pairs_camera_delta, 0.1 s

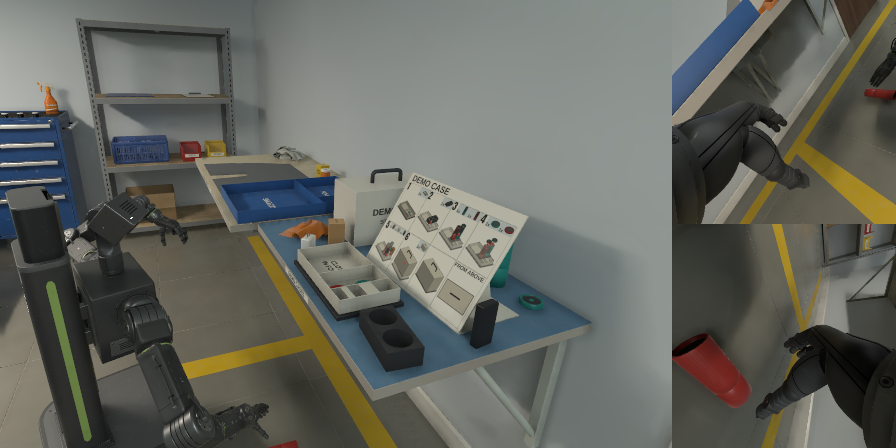R -252 704 1440, 51 73 46, -32 -33 89, 81, tips 13 -10 104, 18 88 104, 4 88 106, -10 89 103, -23 87 86. L -658 74 1679, 15 92 36, -99 14 6, 71, tips 13 3 104, 20 -81 106, 5 -81 106, -9 -34 56, -18 -33 50. Base. Camera 1357, 3 -93 -36

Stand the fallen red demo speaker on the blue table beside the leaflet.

R: position x=-8 y=+57 z=+13 rotation rx=+2.8 ry=+1.3 rz=-5.4 grip=-1 thumb thumb_x=+0 thumb_y=+0 thumb_z=+0 index index_x=+0 index_y=+0 index_z=+0 middle middle_x=+0 middle_y=+0 middle_z=+0 ring ring_x=+0 ring_y=+0 ring_z=+0 little little_x=+0 little_y=+0 little_z=+0 | L: position x=+0 y=+0 z=+0 rotation rx=+0.1 ry=+0.0 rz=+0.1 grip=+1 thumb thumb_x=+0 thumb_y=+1 thumb_z=+0 middle middle_x=+0 middle_y=+0 middle_z=+0 ring ring_x=+0 ring_y=-1 ring_z=-1 little little_x=+1 little_y=+0 little_z=-1 | base forward=+0 left=+0 turn_left=+0.0
